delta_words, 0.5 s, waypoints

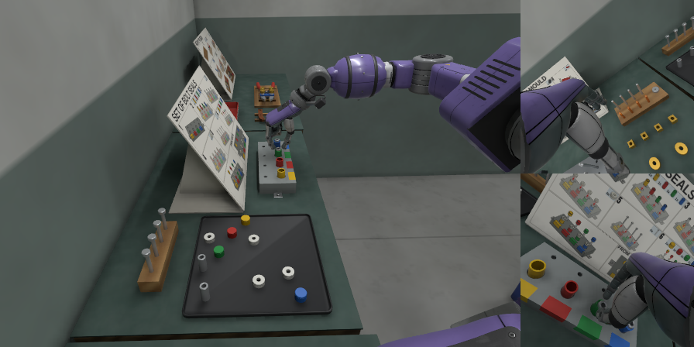R 49 447 857, -1 100 1, -100 -1 -2, 9, tips 15 29 124, 15 61 125, 7 45 63, -10 44 55. L 98 284 89, 0 100 0, 100 0 1, 96, tips 15 12 123, 21 -106 124, 4 -106 125, -13 -107 122. Base. Camera 516, -1 54 84, 100 1 0

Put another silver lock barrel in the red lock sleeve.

R left 16 up 22 near 92 ccw 1 open 7t500496500i499507500m500498509r500498509 L right 0 B500500500
